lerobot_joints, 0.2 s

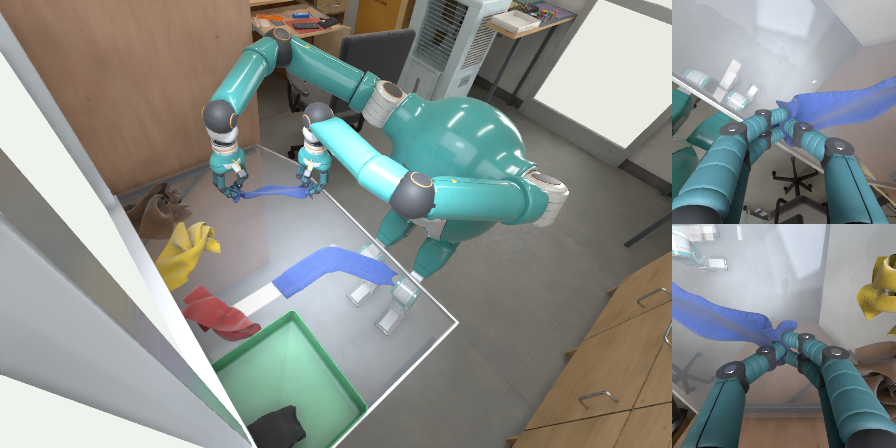R joints 125 89 -100 97 106 -81 34, 521 -370 897, 0 -1 -100, 100 -4 0, 0, tips 0 -6 146, 12 5 147, -12 5 147. L joints 131 0 -74 71 -81 90 39, 339 -242 897, -1 0 -100, 50 -86 0, 0, tips 0 7 145, 12 -3 146, -12 -4 147. Torso joints 378. Base. Camera 814 228 1574, -50 -38 -78, -71 69 12
{"right_j1.pos": 125.1, "right_j2.pos": 88.9, "right_j3.pos": -99.7, "right_j4.pos": 96.7, "right_j5.pos": 105.7, "right_j6.pos": -81.0, "right_j7.pos": 33.5, "right_grip.pos": 0, "right_thumb_x.pos": 0.0, "right_thumb_y.pos": -6.1, "right_thumb_z.pos": 146.0, "right_index_x.pos": 11.5, "right_index_y.pos": 5.2, "right_index_z.pos": 146.9, "right_middle_x.pos": -11.5, "right_middle_y.pos": 4.7, "right_middle_z.pos": 146.7, "left_j1.pos": 131.2, "left_j2.pos": 0.5, "left_j3.pos": -74.2, "left_j4.pos": 71.3, "left_j5.pos": -81.4, "left_j6.pos": 89.6, "left_j7.pos": 39.1, "left_grip.pos": 0, "left_thumb_x.pos": 0.0, "left_thumb_y.pos": 6.8, "left_thumb_z.pos": 145.1, "left_index_x.pos": 11.5, "left_index_y.pos": -3.5, "left_index_z.pos": 146.4, "left_middle_x.pos": -11.5, "left_middle_y.pos": -3.6, "left_middle_z.pos": 146.8, "t1.pos": 378.1, "forward.pos": 0.0, "left.pos": 0.0, "turn_left.pos": 0.0}

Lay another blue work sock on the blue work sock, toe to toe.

{"right_j1.pos": 128.0, "right_j2.pos": 87.7, "right_j3.pos": -97.5, "right_j4.pos": 97.2, "right_j5.pos": 107.1, "right_j6.pos": -85.2, "right_j7.pos": 36.4, "right_grip.pos": 0, "right_thumb_x.pos": 0.0, "right_thumb_y.pos": 18.9, "right_thumb_z.pos": 130.9, "right_index_x.pos": 11.5, "right_index_y.pos": -14.2, "right_index_z.pos": 136.4, "right_middle_x.pos": -11.5, "right_middle_y.pos": -14.1, "right_middle_z.pos": 136.7, "left_j1.pos": 132.6, "left_j2.pos": 4.9, "left_j3.pos": -72.0, "left_j4.pos": 76.6, "left_j5.pos": -79.4, "left_j6.pos": 91.8, "left_j7.pos": 40.9, "left_grip.pos": 0, "left_thumb_x.pos": 0.0, "left_thumb_y.pos": -16.4, "left_thumb_z.pos": 131.9, "left_index_x.pos": 11.5, "left_index_y.pos": 14.2, "left_index_z.pos": 136.7, "left_middle_x.pos": -11.5, "left_middle_y.pos": 15.4, "left_middle_z.pos": 136.8, "t1.pos": 378.2, "forward.pos": 0.0, "left.pos": 0.0, "turn_left.pos": 0.0}
